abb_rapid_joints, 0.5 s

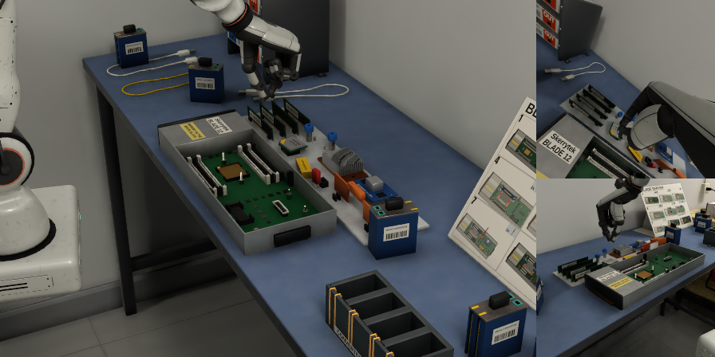R joints -19 4 109 -8 34 -10, 609 220 1027, 0 1 -100, 94 34 0, 0, tips 22 56 174, 24 74 175, 9 62 101, -14 58 90, -31 56 81. Torso joints 472. Base. Camera 286 -1494 1805, 16 86 -49, 98 -19 -2
MoveAbsJ [-19.4,3.9,109.2,-7.6,34.5,-9.7], vmax, fine, tool0;
g_MoveTo 0.0;
Set_thumb [22.0,56.4,174.1];
Set_index [23.9,73.6,175.2];
Set_middle [8.8,61.8,101.2];
Set_ring [-14.1,57.7,89.7];
Set_little [-30.6,56.2,81.4];
Set_torso [472.3];
Set_base [0.0,0.0,0.0];

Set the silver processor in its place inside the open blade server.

MoveAbsJ [-19.5,3.6,109.5,-7.9,34.3,-9.3], vmax, fine, tool0;
g_MoveTo 3.2;
Set_thumb [21.6,48.5,176.3];
Set_index [22.3,84.4,177.6];
Set_middle [8.7,61.7,105.4];
Set_ring [-14.3,57.0,93.5];
Set_little [-30.1,55.5,84.6];
